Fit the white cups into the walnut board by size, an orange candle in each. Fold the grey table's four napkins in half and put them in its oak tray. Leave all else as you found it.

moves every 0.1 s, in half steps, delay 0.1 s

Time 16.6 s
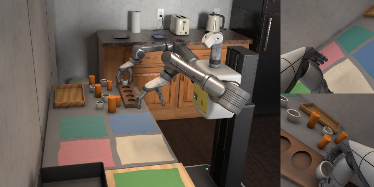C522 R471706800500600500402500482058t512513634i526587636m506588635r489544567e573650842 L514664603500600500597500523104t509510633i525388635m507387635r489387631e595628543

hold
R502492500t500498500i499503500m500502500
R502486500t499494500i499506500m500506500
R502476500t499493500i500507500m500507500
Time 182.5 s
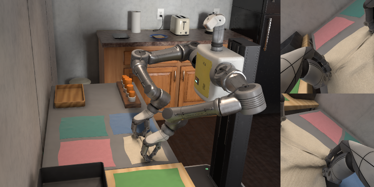C522 R503716616500600500403500477000t518546631i524565633m506553634r489560631e499636700 L517716569499600500597501523000t519447628i524433633m507436633r489433631e609625537

Rt501515494i500495499m500490496r500498500 Lt500490496m500505499r500501500
Rt501515494r500498500 Lt500489495i499509497m500506499r500502500
Rt501516493r500498500 Lt500488495i499510497r500503500
Rt501517493i499494498r500498500 Lt500488495m499506498
Rt501517493r500498500 Lt500488494
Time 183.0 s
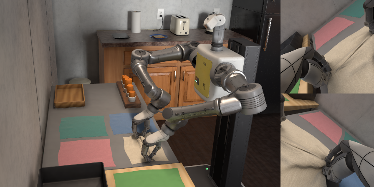C522 R503715616500600500403500477000t518548631i524563633m506553635r489557631e499636700 L517716569499600500597501523000t519447629i524433634m507437634r489436631e609624537

Rt501517492m500490495 Lt500488494i499511497m500507498
Rt501517492i499493498r500499500 Lt500488494m500507498r500501500
Rt501517492 Lt500488494
Rt501517492 L502502502t500487493i499512496r500501500
R500502502t501518492r500499500 Lt500486493m500507497
R500500502t501518492i499492497 L502498502t500486493
R501496504t501518492 L502496502t500486493
R501492504t501518492 L502492502t500486493r500501500
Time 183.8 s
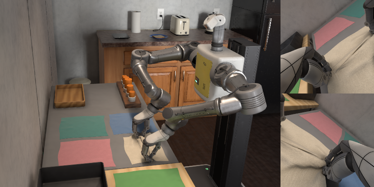C522 R503715616500600500403500477000t518548631i524563633m506553636r489555631e499636700 L517716569499600500597501523000t519447630i524433634m506438634r489437631e609624537

R500488502t501518492 L502488502t500486493
R502486502t501518492 L502484502t501486494
R502486502t501518492 L500484502t501486494
R502486502t501518491 L501486504t501486493
